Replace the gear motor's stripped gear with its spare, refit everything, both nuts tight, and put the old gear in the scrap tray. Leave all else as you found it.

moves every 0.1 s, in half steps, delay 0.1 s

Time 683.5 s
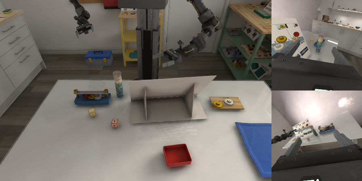C541 R401625566530507405408528473110e359564652 L528635474408507462462506592110e628616552

hold
L498498501
L492496502503502501500
L478492506508504502500
L461488509513508502500
L446482515518512503500e483496466
L436478521523516503500e481492458
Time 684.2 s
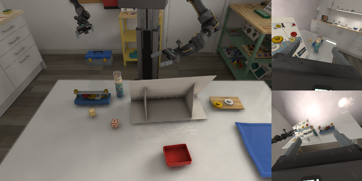C541 R401625566530507405408527473110e359564652 L524634475407508465465501594110e627616550

L425474527526518501500e475488452
L416468534530520499500e466486446
L411466542534522494500e464482438
L411466549534522492500e461476432
L413464557535522485500e457466425
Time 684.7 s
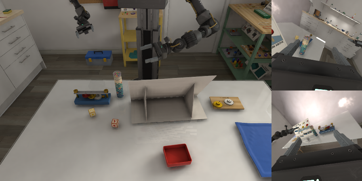C541 R401625566530507405408527473110e359564652 L504627483403514483480478595110e619613537

L419466563535522480500e453458423
L428472564533518474500e450450420
L442480563529514467500e450440420
L456484560526510462500e448428421
L470490552522506458500e447420424
